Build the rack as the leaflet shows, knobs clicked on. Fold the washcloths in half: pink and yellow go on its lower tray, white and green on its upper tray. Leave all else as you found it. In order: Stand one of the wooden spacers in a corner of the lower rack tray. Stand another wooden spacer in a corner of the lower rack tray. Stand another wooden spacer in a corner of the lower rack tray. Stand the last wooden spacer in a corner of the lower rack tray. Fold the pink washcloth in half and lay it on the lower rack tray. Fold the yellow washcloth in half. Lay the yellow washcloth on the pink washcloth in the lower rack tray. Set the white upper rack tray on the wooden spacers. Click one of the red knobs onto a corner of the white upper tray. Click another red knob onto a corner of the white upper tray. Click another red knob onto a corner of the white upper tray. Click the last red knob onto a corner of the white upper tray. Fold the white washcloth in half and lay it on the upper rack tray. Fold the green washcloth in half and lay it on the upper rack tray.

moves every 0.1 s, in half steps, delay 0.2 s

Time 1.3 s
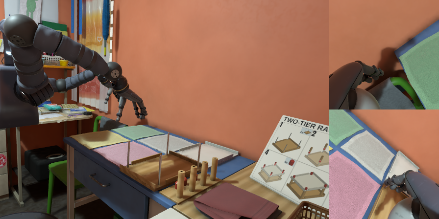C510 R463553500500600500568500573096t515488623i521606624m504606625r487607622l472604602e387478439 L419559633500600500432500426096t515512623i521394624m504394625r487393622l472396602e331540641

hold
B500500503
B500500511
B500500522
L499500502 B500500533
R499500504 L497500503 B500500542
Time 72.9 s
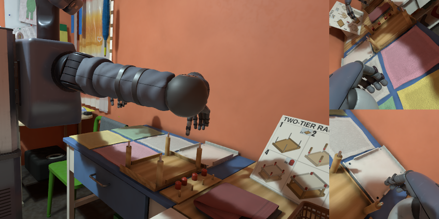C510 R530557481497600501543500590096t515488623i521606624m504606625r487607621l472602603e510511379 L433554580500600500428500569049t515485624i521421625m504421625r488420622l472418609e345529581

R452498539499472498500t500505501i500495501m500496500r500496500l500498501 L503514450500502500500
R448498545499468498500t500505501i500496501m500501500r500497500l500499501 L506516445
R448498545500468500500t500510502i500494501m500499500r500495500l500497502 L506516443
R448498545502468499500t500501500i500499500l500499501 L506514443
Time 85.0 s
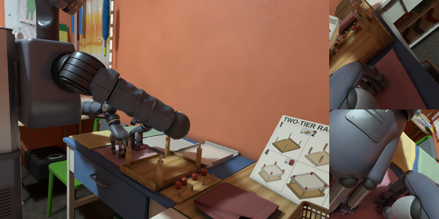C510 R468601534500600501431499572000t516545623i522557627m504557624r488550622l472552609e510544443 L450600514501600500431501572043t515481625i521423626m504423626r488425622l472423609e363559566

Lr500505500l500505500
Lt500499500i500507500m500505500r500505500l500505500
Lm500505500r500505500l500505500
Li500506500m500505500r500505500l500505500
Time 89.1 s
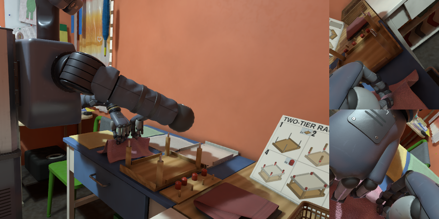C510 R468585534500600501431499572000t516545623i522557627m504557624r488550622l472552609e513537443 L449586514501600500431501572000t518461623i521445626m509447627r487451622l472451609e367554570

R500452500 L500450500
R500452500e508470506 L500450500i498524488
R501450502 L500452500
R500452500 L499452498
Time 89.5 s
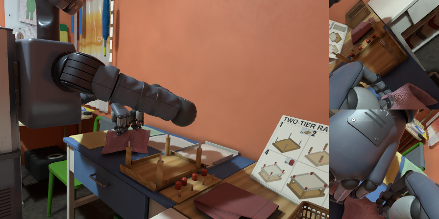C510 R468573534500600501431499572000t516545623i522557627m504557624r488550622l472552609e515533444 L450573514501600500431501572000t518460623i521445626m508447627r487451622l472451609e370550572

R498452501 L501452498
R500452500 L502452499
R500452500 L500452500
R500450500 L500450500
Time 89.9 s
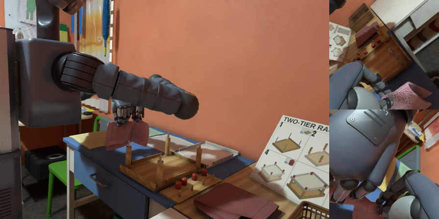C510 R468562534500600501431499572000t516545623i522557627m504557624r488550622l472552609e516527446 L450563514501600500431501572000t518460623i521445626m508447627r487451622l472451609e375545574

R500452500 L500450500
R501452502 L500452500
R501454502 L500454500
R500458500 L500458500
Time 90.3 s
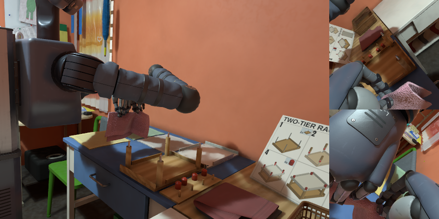C510 R468552534500600501431499572000t516545623i522557627m504557624r488550622l472552609e517522447 L450553514501600500431501572000t518460623i521445626m508447627r487451622l472451609e379540576

R500464500 L499466498
R498472501 L501472498
R498480501 L502480499
R502488499 L500488500
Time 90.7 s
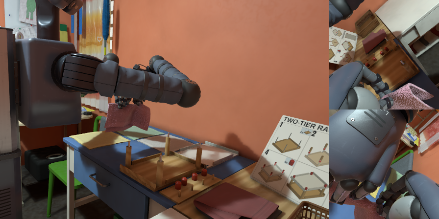C510 R468543534500600501431499572000t516545623i522557627m504557624r488550622l472552609e517517449 L450543514501600500431501572000t518460623i521445626m508447627r487451622l472451609e383535577

hold
R500498500
hold
hold
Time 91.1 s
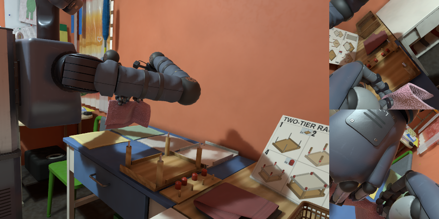C510 R468539534500600501431499572000t516545623i522557627m504557624r488550622l472552609e517516450 L450539514501600500431501572000t518460623i521445626m508447627r487451622l472451609e385533578

hold
hold
R500502500
hold
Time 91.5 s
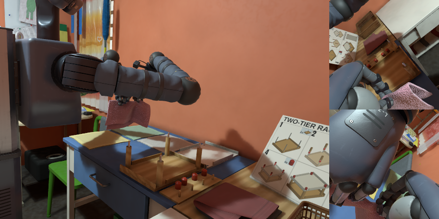C510 R468539534500600501431499572000t516545623i522557627m504557624r488550622l472552609e517516450 L450539514501600500431501572000t518460623i521445626m508447627r487451622l472451609e385533578

hold
hold
hold
hold
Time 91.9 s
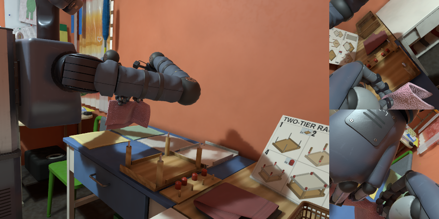C510 R468539534500600501431499572000t516545623i522557627m504557624r488550622l472552609e517516450 L450540514501600500431501572000t518460623i521445626m508447627r487451622l472451609e385533578

hold
hold
hold
hold
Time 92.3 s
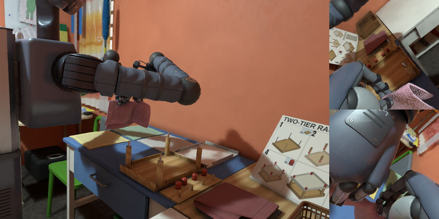C510 R468539534500600501431499572000t516545623i522557627m504557624r488550622l472552609e517516450 L450540514501600500431501572000t518460623i521445626m508447627r487451622l472451609e385533578

hold
hold
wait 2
R502500499e503492495 L501498498
R507500494 L507498494
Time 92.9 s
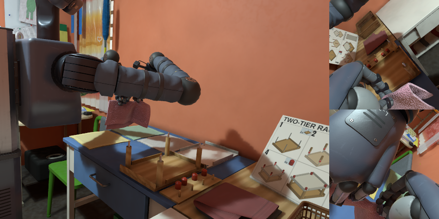C510 R468539534500600501431499572000t516545623i522557627m504557624r488550622l472552609e517516450 L450540514501600500431501572000t518460623i521445626m508447627r487451622l472451609e385533578

R513498488 L512500489
R518498483 L518500481
R526500474 L524500475
R533500469 L530500472
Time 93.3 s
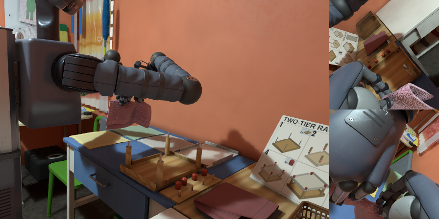C510 R470539532500600501431499572000t516545623i522557627m504557624r488550622l472552609e518515448 L452539512501600500431501572000t518460623i521445626m508447627r487451622l472451609e387533577

R536500466 L535498468
R538498465 L538498465500498500500
R540498463500498500500 L538498463
R540498463 L538498463
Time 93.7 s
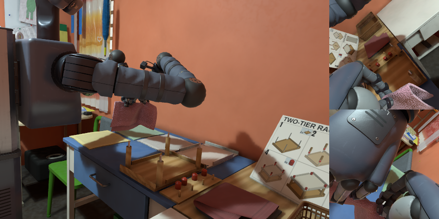C510 R477539525500600501431499572000t516545623i522557627m504557624r488550622l472552609e520516440 L459539506500600500431500572000t518460623i521445626m508447627r487451622l472451609e395532574

R540500463 L538498463
R538500463 L538498463
R540500463 L538498463
R540498463 L538498463
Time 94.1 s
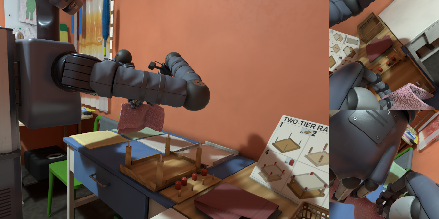C510 R485539518499600501430499572000t516545623i522557627m504557624r488550622l472552609e521517430 L467539499500600500430500572000t518460623i521445626m508447627r487451622l472451609e406530569

R540498465e501490458 L536500464500498500500
R540500465498498499500e501492463 L536500464
R540498463e499498463 L538498463
R540498463e498498459 L538498463
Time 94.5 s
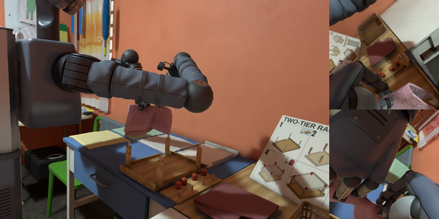C510 R494539510499600501430499572000t516545623i522557627m504557624r488550622l472552609e522516421 L475539490500600500430500571000t518460623i521445626m508447627r487451622l472451609e415528562

R540500463 L538498463
R540500465 L536498464e530474473
R538502465 L536502464e524466481
R538506463499500498500 L538506463499498498500e522466482
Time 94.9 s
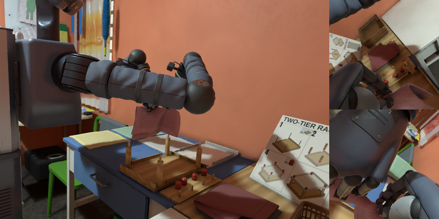C510 R504539501500600500430500571000t516545623i522557627m504557624r488550622l472552609e521516412 L485539481500600500430500571000t518460623i521445626m508447627r487451622l472451609e423526555

R536514466497500497500 L536514464497498497500e520468482
R535522468497500497500 L533522467e515476486
R530532473495500495500 L528532472495500495500e510488489
R525540477495500495500 L523538477494500493500e501498498
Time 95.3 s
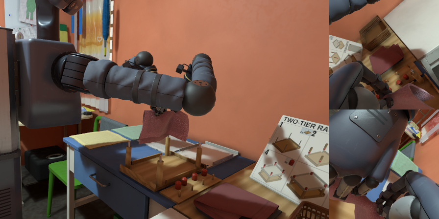C510 R511540494501600499430501571000t516545623i522557627m504557624r488550622l472552609e520516405 L492540474500600500429501571000t518460623i521445626m508447627r487451622l472451609e428519550

R522544480494500493500 L519542478492500492500e500498500
R518546481494500491500 L517546479492500492500e500500500
R518546481492500492500 L517546479492500492500e501502498
R518544481492500492500 L517546479492500492500e503504495
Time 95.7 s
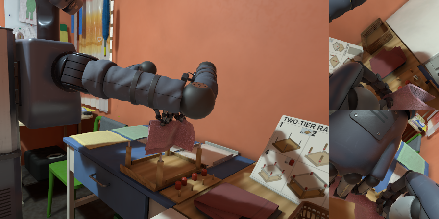C510 R518550487505600495430507571000t516545623i522557627m504557624r488550622l472552609e519517401 L499550468505600495430507571000t518460623i521445626m508447627r487450622l472451609e430517549

R518540481492500492500 L516542481492500492500e499518496
R516538481492500492500 L514538482492500492500e498528494
R513532486494500493500 L511532485492500494500e497532495
R510524489497500495500 L508526490495500495500e498524494
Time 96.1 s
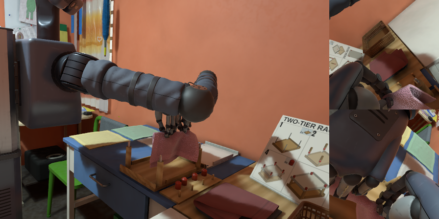C510 R522560482511599488430516570000t516545623i522557627m504557624r488550622l472552609e518518398 L503559463511599489430515570000t518460623i521445626m508447627r487451622l472451609e430518547

R506514492497500497500 L504518493497500495500
R503508497 L503510495497500497500
R500504500
R500502500
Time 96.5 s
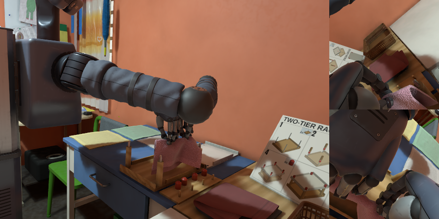C510 R524564480514598486431520570000t516545623i522557627m504557624r488550622l472552609e517519397 L505564461514598486431520570000t518460623i521445626m508447627r487451622l472451609e430523546

hold
hold
hold
hold
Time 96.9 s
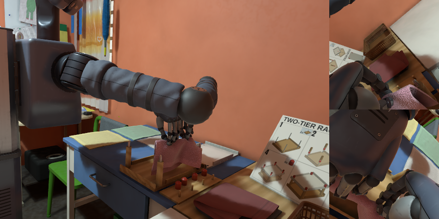C510 R524565480514598486431520569000t516545623i522557627m504557624r488550622l472552609e517519397 L505565461515598486431521570000t518460623i521445626m508447627r487451622l472451609e430524546

hold
hold
hold
hold
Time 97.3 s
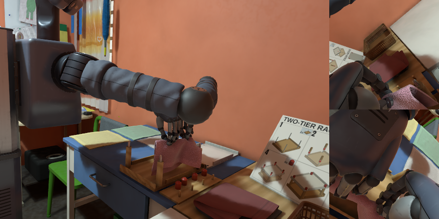C510 R524565480514598486431520569000t516545623i522557627m504557624r488550622l472552609e517519397 L505565461515598486431521570000t518460623i521445626m508447627r487451622l472451609e430524546

hold
hold
hold
R498502501499500498500 L498502499
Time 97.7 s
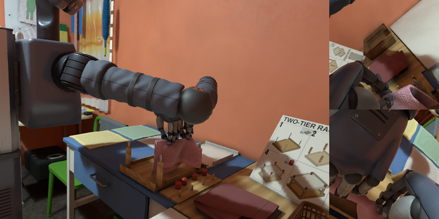C510 R524565480514598486431520569000t516545623i522557627m504557624r488550622l472552609e517519397 L505565461515598486431521570000t518460623i521445626m508447627r487451622l472451609e430524546

R499506502 L498506501498498499500
R499512502497500497500 L496512501
R497518503495500497500 L495518503497500497500
R493522506495500495500 L493524506495500495500
R490524511497500495500 L490526509495500495500
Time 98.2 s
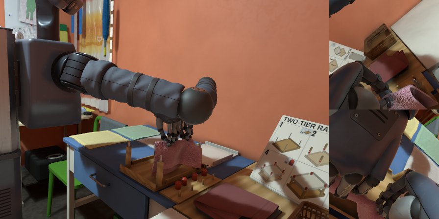C510 R524566480516598484431522569000t516545623i522557627m504557624r488550622l472552609e518520398 L505566461515598485431522569000t518460623i521445626m508447627r487450622l472451609e429525546

R487522514497500495500 L487522512495500495500
R485518514495500495500 L483518513495500495500
R481516515495500495500 L481516515495500495500
R479514516497500495500 L479514516495500495500
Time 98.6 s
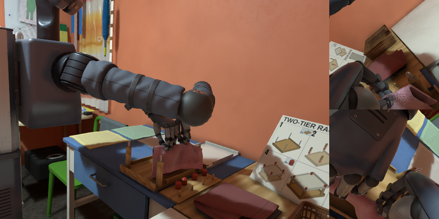C510 R523571482518597482432526569000t516545623i522557627m504557624r488550622l472552609e518522400 L504571462519597482432526568000t518460623i521445626m509447627r487450622l472451609e426530549

R479514516497500495500 L479514516495500495500
R479514516495500495500 L479514516495500497500
R482514517497500495500 L479514516497500497500
R482512517497500497500 L481514515497500497500
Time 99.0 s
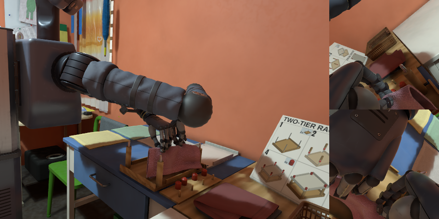C510 R519574485522595478433531568000t516545623i522557627m504557624r488550622l472552609e519523404 L500574466522595478433532567000t518460623i521445626m509447627r487450622l472451609e420535554

R481514515497500497500 L481516515497500497500
R483516515497500497500 L479516516497500497500
R482516517497500497500 L479516516495500497500
R482514517497500497500 L481516515495500497500
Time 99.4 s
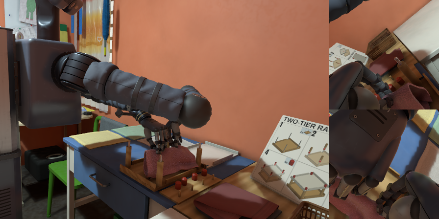C510 R515577488525594475434535567000t516545623i522557627m504557624r488550622l472552609e519525409 L496577469525594475434535566000t518460623i521445626m509447627r487451622l472451609e414539558

R482516517497500497500 L483516515497500497500
R483518515497500497500 L483518515497500497500
R485518512497500497500 L483518513
R485518512 L483518513498500499500
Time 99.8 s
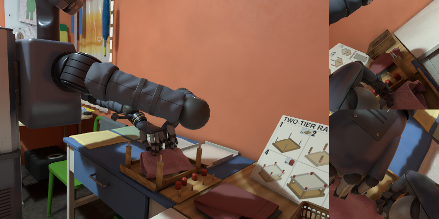C510 R511581492527592473435538566000t516545623i522557627m504557624r488550622l472552609e519527414 L492581472527592473435539565000t518460623i521445626m509447627r487450622l472451609e408542561

R483520515497498497500 L483520513498500499500
R485520514 L483522515498500499500
R485520514499500498500 L485520512497500497500
R487520512499500498500 L485520512
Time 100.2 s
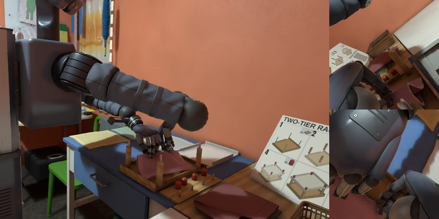C510 R507585495529591471436541565000t516545623i522557627m504557624r488550622l472552609e519530418 L488585475529591471436541565000t518460623i521445626m509447627r487450622l472451609e403544563

R486520510498500499500 L486522510498500499500
R488522511 L488522509
R490522509 L490522509
R492520508e500500508 L491520506
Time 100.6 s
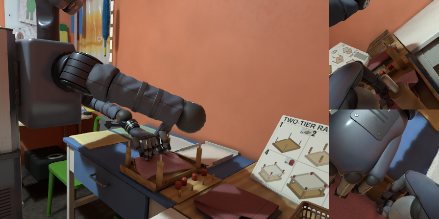C510 R504590498531590469436543564000t516545623i522557627m504557624r488550622l472552609e518532422 L484590479531590469437544564000t518460623i521445626m509446627r487450622l472451609e399546565

R493516506e500500508 L491518506
R495512505 L493514506
R497508503 L497510503
R499506502 L498506501
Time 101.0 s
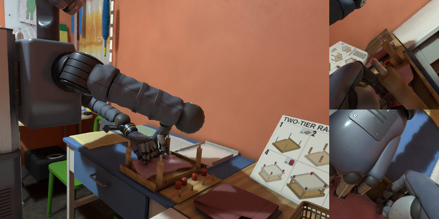C510 R502594499531590469436544564000t516545623i522557627m504557624r488550622l472552609e518533424 L483594480531590469437544564000t518460623i521445626m509446627r487451622l472451609e397547566

hold
hold
hold
R500500500502500499500t504530483i497476489m500492497r500501500l500501500 L500500500501500502500t502468483i498522490m496514492r500501500l500499500
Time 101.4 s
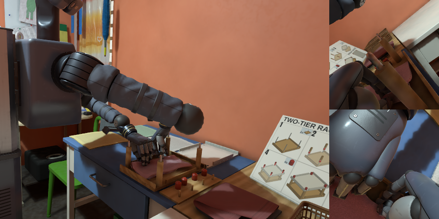C510 R501596500531590469436544564000t516545623i522557627m504557624r488550622l472552609e518534425 L482596481531590469437544564000t518460623i521445626m509446627r487451622l472451609e396547566

R500498500502500501500t501513493i498488494m500498499r500507500l499506501 L500498500503500503500t500484493i499510495m496505496r500494500l499493501
Rt499492500i499503498m500505500r500511500l500511500 Lt499503500i500496498m498493498r500490500l499487501
R500498500t499484502i499507499m500508501r500508499l500512500 L500496500t499511501i500491499m502489499r500486499l500485500
R500496500t499482503i499507499m500508502r500508500 Lt498513502i500492499m501491498l501491499
Rt500487502m500504501r500505500l501505500 L499496502t499511502m501494500l501494499
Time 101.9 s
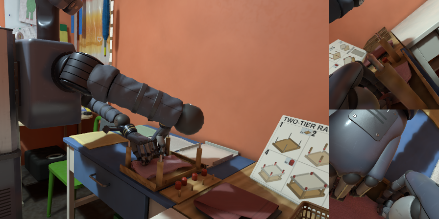C510 R501596500530591470436542564000t515544622i522559626m504558624r488556622l472558610e518534424 L482596481530591470436542564001t516460622i521443626m503443626r487446622l472444610e397547566

R498496501t500496500i500502500 Lt500504501i500498501m500498500
R498496501t500498500i500502500m500503500r500505500l500504500 L500496500t500504500i500496500m500496500r500495500l500494500
R498492501502500501500t500497500i500504500m500505500r500506500l500505500 L500492500t500503500i500496500m500496500r500494500l500494500
R498488501503500503500m500504500 L498488501502500501500t500503500
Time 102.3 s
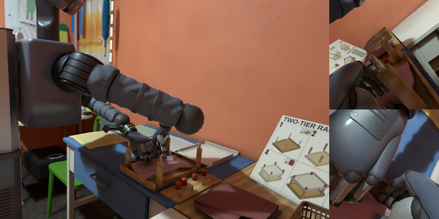C510 R501595500530591470436543564023t515528625i521565625m504565625r488564621l472566609e518534424 L482595481530591470436542564022t515472624i521435625m504435625r487436621l472434609e397547566

R499486502 L497484503
R499484502t500498500i500502500m500502500r500502500l500502500 L497482503502500501500t500502500i500498500m500498500r500499500l500498500
R497476503503500503500r500501500l500502500 L497476505503500503500m500499500l500499500
R495466505508500506500t500496500i500503500m500503500r500503500l500504500 L497466503506500507500t500504500i500497500m500497500r500497500l500497500e513470509
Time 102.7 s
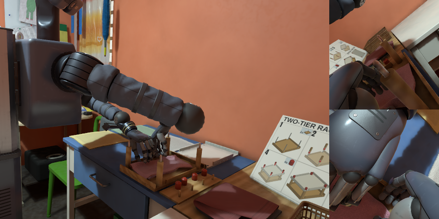C510 R501593500529591471435541565029t515525624i521569625m504569625r488570622l473571609e518533424 L481593481529591471436541565029t515475624i521431625m504431625r487430621l472428609e397546566

R495452505511500512500 L495452503511500512500
R493440506514500515500t500496500i500504500m500503500r500504500l500504500 L493440504514500515500t500504500i500496500m500496500r500496500l500496500
R493434506517500516500t500497500m500503500 L493434506517500516500
R495432503517500516500t500497500i500503500m500504500r500503500l500503500 L495432505517500518500t500504500i500496500m500496500r500496500l500496500
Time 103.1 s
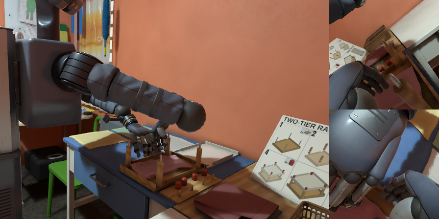C510 R500585502524594476433534566035t515522624i521572625m504572625r488573622l472575609e519531422 L480585482524594476434534567035t515479624i521428625m504428625r487427621l472425609e399540568

R495432503517500518500t500497500i500503500r500503500l500503500 L495432503517500518500
R497434503517500518500t500496500i500503500m500503500r500503500l500503500 L497432503519500518500t500504500i500497500m500497500r501496500l500497500
R497442503517500516500i500503500m500503500r500503500l500503500 L497440503517500516500m500497500l500498500
R497450503514500513500t500497500 L497448503514500513500i500498500r500498500l500498500
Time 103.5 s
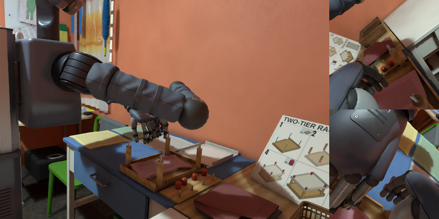C510 R498570503512599489430516570043t515518624i521576625m504576625r488576622l472578609e519528416 L479571484512599488430517570043t515482624i521424625m504424625r487423621l472421609e407525569

R497464503509500510500i500502500r500502500 L497464503509500510500t501501500e517454494
R499478502506500507500r500501500l500501500 L499478502506500507500l500499500
L500490500
R500498500 Lt500501500
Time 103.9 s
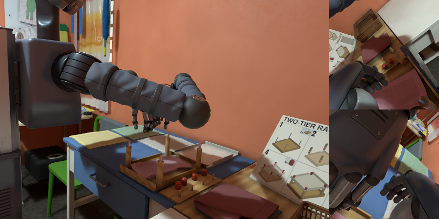C510 R497559504502600499429502571049t514515624i521579625m504579625r487579622l472581609e519526413 L477559485501600499429502570048t515485624i521422625m504421625r487421621l472419609e412513568

hold
hold
R490502511 L490502511
R479502522 L479502522
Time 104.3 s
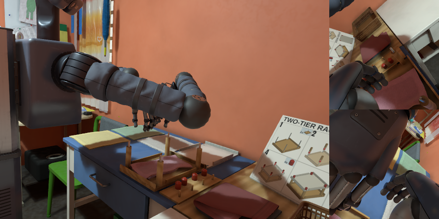C510 R497558504500600500429500571050t514514624i521579625m504579625r487580622l472582609e519526413 L477558485500600500429500571049t515486624i521421625m504421625r487421621l472418609e413511567

R461504539e502502541 L461504539
R444506556e503502557 L444506556
R438506562e498508571 L436508564
R436506564500502500500 L436506564500502500500
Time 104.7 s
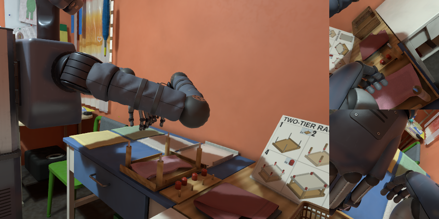C510 R491559511500600500429500571050t514514624i521579625m504579625r487580622l472582609e520527418 L471559491500600500429500571049t515486624i521421625m504421625r487421621l472418609e408511571

R438506562 L440506561
R439508559 L440508561
R440508561 L440508561
R438506562 L438506562
